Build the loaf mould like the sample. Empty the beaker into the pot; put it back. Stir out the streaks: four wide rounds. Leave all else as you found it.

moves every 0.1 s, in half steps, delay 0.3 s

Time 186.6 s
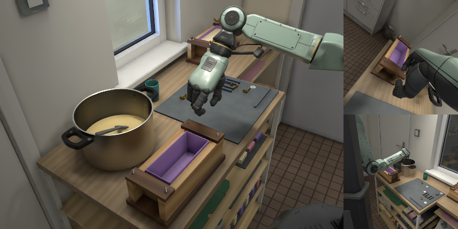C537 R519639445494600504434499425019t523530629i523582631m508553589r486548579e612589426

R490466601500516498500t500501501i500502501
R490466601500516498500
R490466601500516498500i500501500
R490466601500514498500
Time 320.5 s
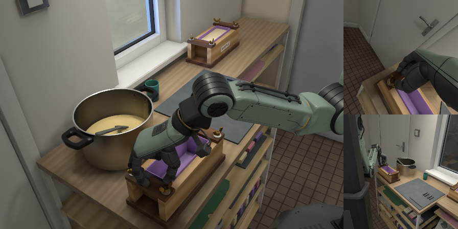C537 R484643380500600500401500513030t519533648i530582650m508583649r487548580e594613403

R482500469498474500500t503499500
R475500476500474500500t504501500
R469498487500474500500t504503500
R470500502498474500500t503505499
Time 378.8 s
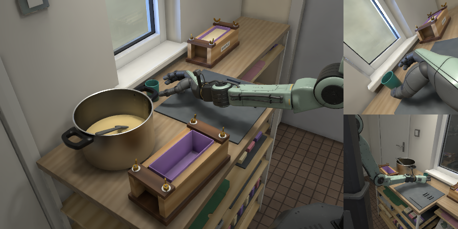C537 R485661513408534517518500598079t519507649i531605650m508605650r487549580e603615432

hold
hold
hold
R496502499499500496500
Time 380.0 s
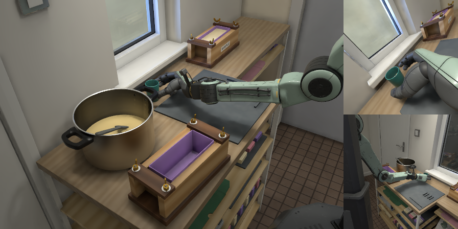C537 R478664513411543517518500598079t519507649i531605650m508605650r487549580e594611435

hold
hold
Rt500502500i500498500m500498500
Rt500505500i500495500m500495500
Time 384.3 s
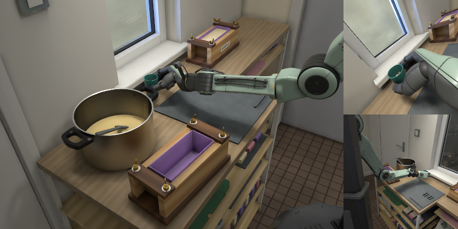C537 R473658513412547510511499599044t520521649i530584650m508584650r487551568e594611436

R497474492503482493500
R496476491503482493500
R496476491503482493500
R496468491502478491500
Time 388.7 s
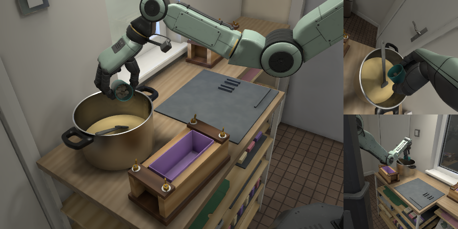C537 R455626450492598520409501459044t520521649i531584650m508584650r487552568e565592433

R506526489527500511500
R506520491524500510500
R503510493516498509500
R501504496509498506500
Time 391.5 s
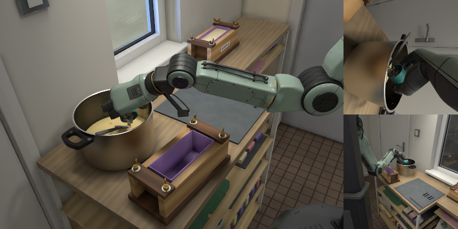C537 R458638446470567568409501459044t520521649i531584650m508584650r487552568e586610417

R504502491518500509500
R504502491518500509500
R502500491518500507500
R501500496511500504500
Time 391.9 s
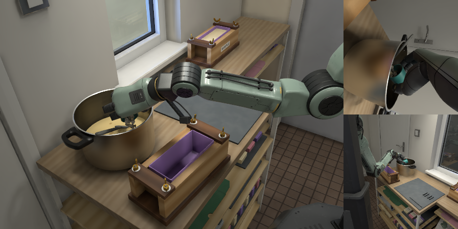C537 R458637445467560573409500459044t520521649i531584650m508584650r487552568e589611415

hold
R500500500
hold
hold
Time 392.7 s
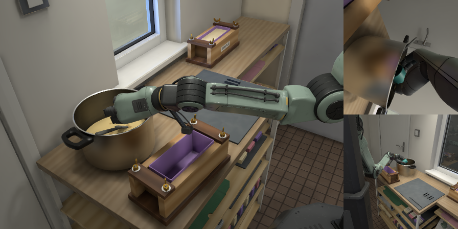C537 R459637443464547580409501459044t520521649i531584650m508584650r487552568e591612413

hold
hold
hold
hold
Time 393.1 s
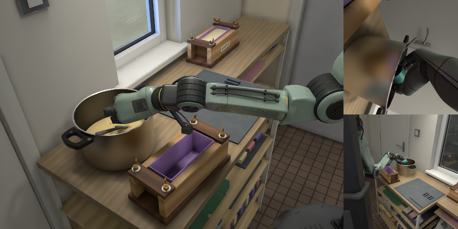C537 R459637443464547580409501459044t520521649i531584650m508584650r487552568e591612413

hold
hold
hold
hold
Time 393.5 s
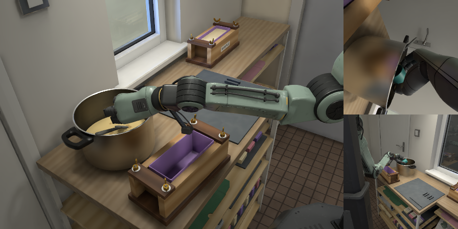C537 R459637443464547580409501459044t520521649i531584650m508584650r487552568e591612413

hold
hold
hold
hold
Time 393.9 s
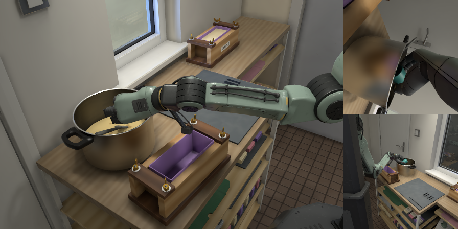C537 R459637443464547580409501459044t520521649i531584650m508584650r487552568e591612413

hold
hold
hold
hold
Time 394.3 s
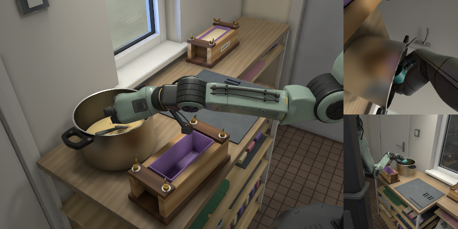C537 R459637443464547580409501459044t520521649i531584650m508584650r487552568e591612413

hold
hold
R500500502496500499500
R499500504491500496500
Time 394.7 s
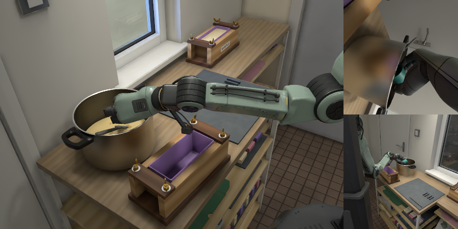C537 R459637443464547580409501459044t520521649i531584650m508584650r487552568e591612413

R496498509482500491500
R494498513473500489500
R495498515469500485500
R493498516466500484500
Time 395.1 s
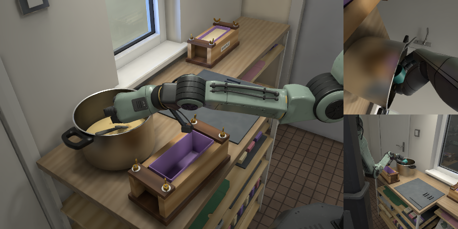C537 R459637444465551579409501459044t520521649i531584650m508584650r487552568e591612414

R492498514466500484500
R494496513467500486500
R495494515465500484500
R493490516465500484500
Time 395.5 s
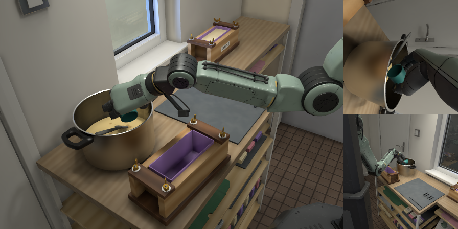C537 R457638446471570565409501459044t520521649i531584650m508584650r487552568e585609418

R493480516466500484500
R494470513466500484500
R494444513466502484500
R494422513467502486500
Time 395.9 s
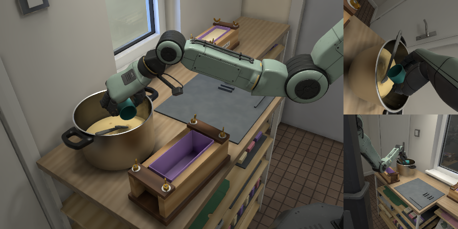C537 R456638448480587545409500458044t520521649i531584650m508584650r487552568e576603424

R495414515469502487500
R497424519471506487500
R502452530476516490500
R507482539480526493500
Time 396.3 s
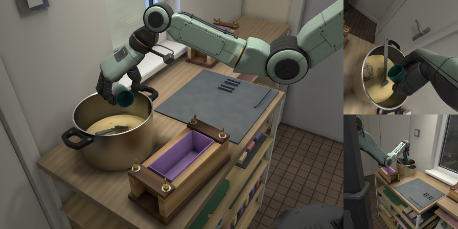C537 R456627450491597521409500459044t520521649i531584650m508584650r487552568e566593433

R512498545483530495500
R513498548483532497500
R513500550483532497500
R511502551484532499500
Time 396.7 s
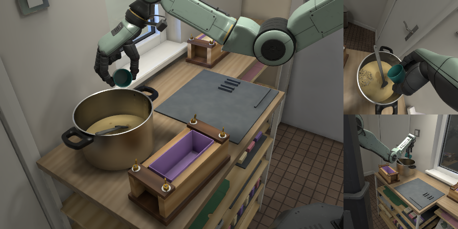C537 R456616456499600503405500469044t520521649i531584650m508584650r487552568e561586440

R511502549484532499500
R513500548484532499500
R515500548482534501500
R515500548482532503500
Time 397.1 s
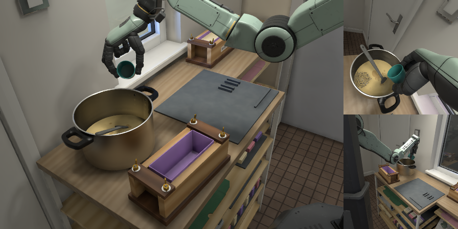C537 R459616466500599490400499493044t520521649i531584650m508584650r487552568e564587445

R515500550484532503500
R515500548485532505500
R515502548483532507500
R517502546483532507500
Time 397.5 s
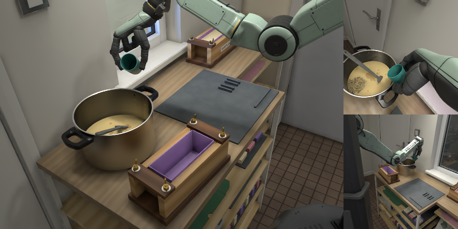C537 R462616476495597476402499518044t520521649i531584650m508584650r487552568e568588450

R515502546485532507500
R516506544485532509500
R516514540486532511500
R515520536488532512500
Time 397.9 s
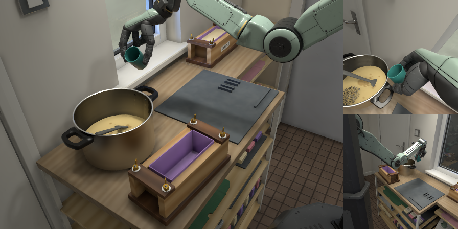C537 R465616486483593466409499542044t520521649i531584650m508584650r487552568e573591453

R514528530490532514500
R513534524493532516500
R512540520493532516500
R510544519493532518500
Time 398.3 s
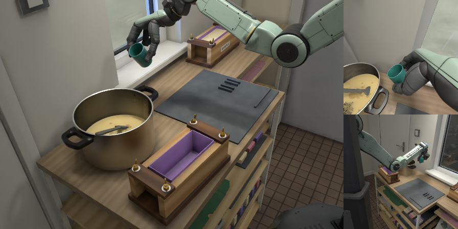C537 R468619495468587462422498563044t520521649i531584650m508584650r487552568e579596453

R509546517493532520500
R511546516493532518500
R509546515493532518500
R509546515495532517500
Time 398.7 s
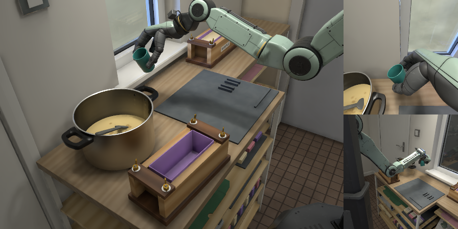C537 R469627501449579468441494580044t520521649i531584650m508584650r487552568e588604448

R509546515495532517500
R509548515493532518500
R509544515495532517500
R508540513495530515500
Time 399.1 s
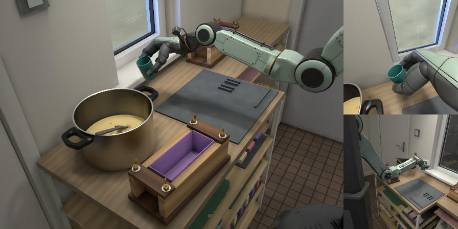C537 R471635504434571477460492591044t520521649i531584650m508584650r487552568e594610442

R504534511494524513500
R504532509496520511500
R504528509498520511500
R505526507496520511500
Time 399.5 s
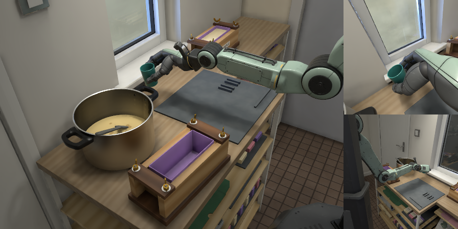C537 R472646509420559493486493599044t520521649i531584650m508584650r487552568e597612437

R503524508496518511500
R504526509496518509500
R504524509496518509500
R503528508498516509500
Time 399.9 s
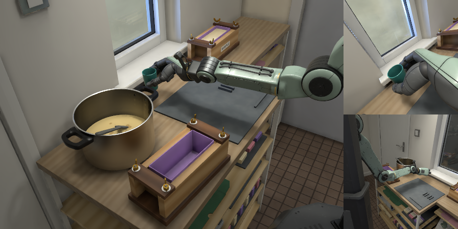C537 R473652511415552503501496600044t520521649i531584650m508584650r487552568e596612436

R503536506498514509500
R503536504
R500532500
R500524500500502500500
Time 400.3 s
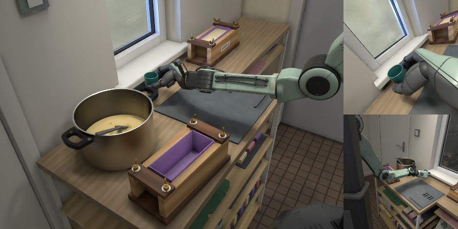C537 R474658514412546513514499599044t520521649i531584650m508584650r487552568e593611436

R500518500
R500508500
hold
hold
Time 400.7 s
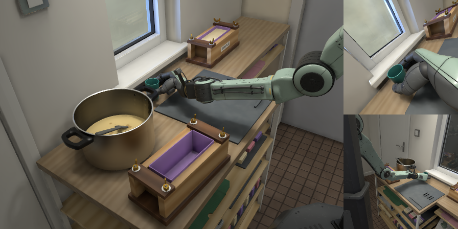C537 R474665514412544516518500598044t520521649i531584650m508584650r487552568e590609437

Rt500510499i499496499m500494499
Rt500502500i500499500m500499500
Rt500499500i500501500m500501500
hold
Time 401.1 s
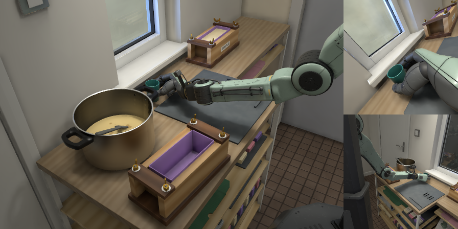C537 R474666514412545516518500598044t520521649i531584650m508584650r487552568e589608438

Rt500499500i500501500m500501500
Ri500501500m500501500
Rt500496500i500504500m500504500
Rt500494500i500510500m500510500r500498505
Rt500492500i500512500m500512500r500497507
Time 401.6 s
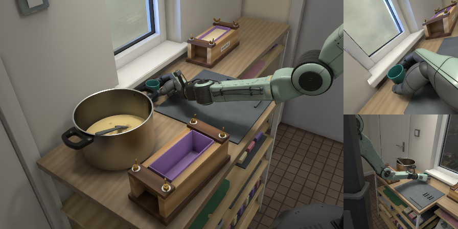C537 R474666514412545516518500598047t520519649i531585650m508586650r487552568e589608438

Rt500492500i500513500m500512500r500497508
Rt500492499i500511499m500510499r500499507
Rr500500505
Rt500498500i500503500
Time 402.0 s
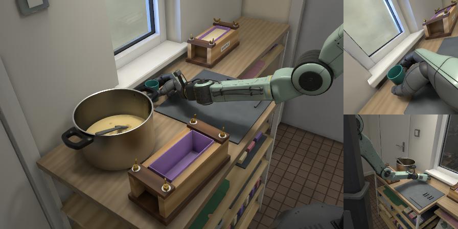C537 R474666514412545516518500598062t520513649i531594650m508595651r487550572e589608438

Rt500501500
Rr500500501
hold
hold
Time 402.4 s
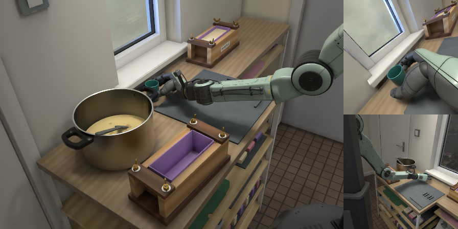C537 R474666514412545516518500598079t520506649i531605650m508604650r487549579e589608438

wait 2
R500498500
R504496499
R514490497
R526480495
R539470493
R543460492500498500500t500503500i500498500m500497500
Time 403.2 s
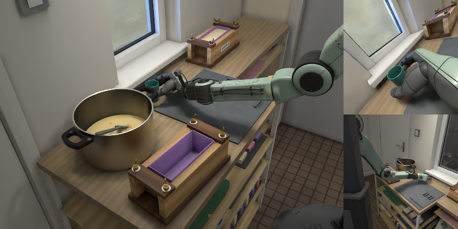C537 R474665514412545516518500598078t520507649i531604650m508604650r487549580e590609437

R535456493500494498500t500507500i500494500m500494500
R521454492500488498500t500510500i500491500m500491500
R507458493501484496500t500511500i500489500m500489500
R499460494501484496500t500511500i500489500m500489500
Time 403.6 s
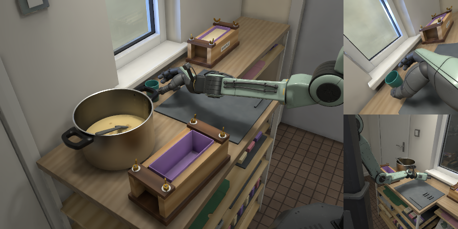C537 R482659513412545516518500598077t520508649i531604650m508604650r487549580e600614433

R495458495501482496500t500510500i500489500m500489500
R495456493501480494500t500509500i500494500m500495500
R493452493501480494500t500502500i500495500m500495500
R492448491501478494500t500502500
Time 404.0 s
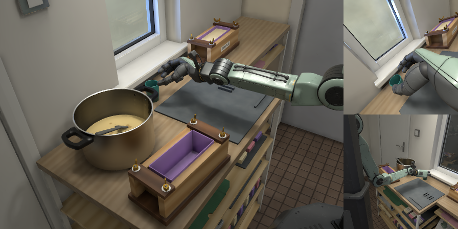C537 R484649510412548505506500600050t520521649i531590650m508590650r487549580e606616431

R490442488501474492500m500499500
R487436482500468490500t500506499i499496499m500498499r500500498
R483438475502464489500t500501500i499500500m500499500r500499500
R479450465502464489500t500501500i500501500r500500501
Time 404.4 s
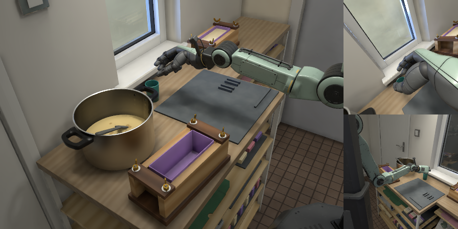C537 R483638508415552492490499600038t520526649i531584650m508584650r487549580e607616433

R473462454502464489500r500500501
R467476445504464489500m500501500
R464488438504464491500
R463496432504464491500
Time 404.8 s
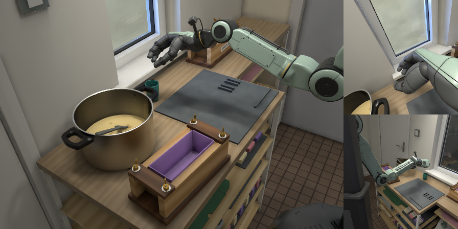C537 R479626501424559472465500594035t520529648i530583650m508583650r487548580e603614438

R463500430506466491500
R461498430506466491500
R460498428507466493500
R460500428507464493500
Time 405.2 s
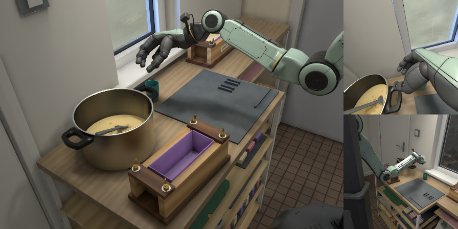C537 R471624486439566455441500581036t520529648i531584650m508584650r487548580e596611441

R460500428507464493500
R460500428509466494500
R463504430509466494500
R462508428509466494500
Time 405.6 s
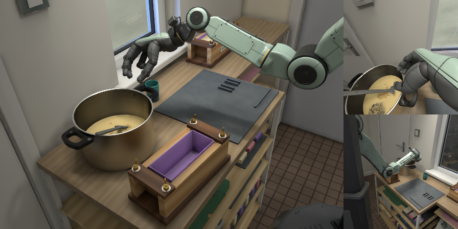C537 R463624469457572445422500562036t520529648i531584650m508584650r487548580e587606442

R462512428509466496500
R462514428509466496500
R463516432509468496500
R466516437508470499500
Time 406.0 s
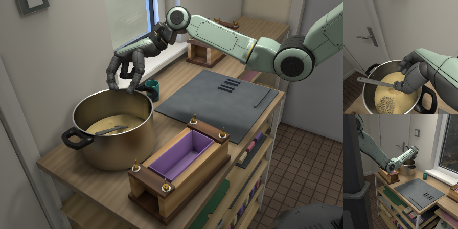C537 R455625453475577441408500539036t520529648i531584650m508584650r487548580e577599442

R474516448506476499500
R485516464504486499500
R492516477504494499500
R495514487
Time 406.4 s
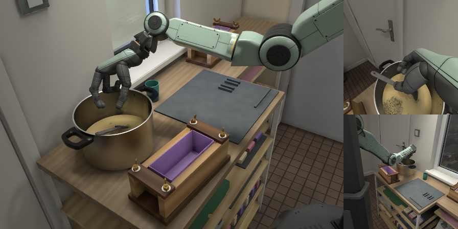C537 R448629438491581442401501516036t520529648i531584650m508584650r487548580e565590441

R499510492
hold
hold
hold
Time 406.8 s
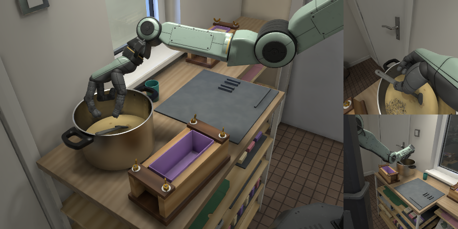C537 R446633434495583444401501511036t520529648i531584650m508584650r487548580e561587439

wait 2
R501506494
R500514488
R498524480
R498530476
R498530478
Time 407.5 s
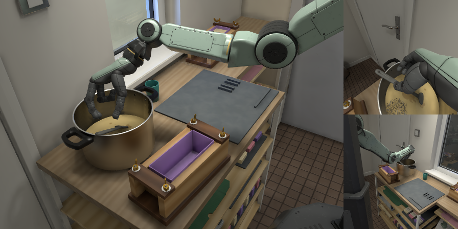C537 R447633433494583444401501511036t520529648i531584650m508584650r487548580e562588438

R499524484
R500516488
R501510492
R499504496
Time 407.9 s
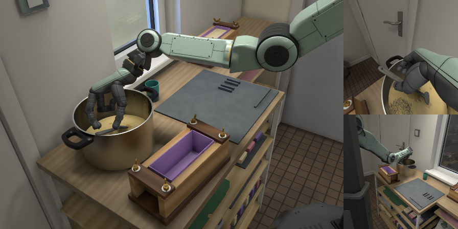C537 R446640429495583444401501511036t520529648i531584650m508584650r487548580e562588436

hold
R500500500
Rt500501500i500498500m500499500
Rt500504500i500495500m500496500
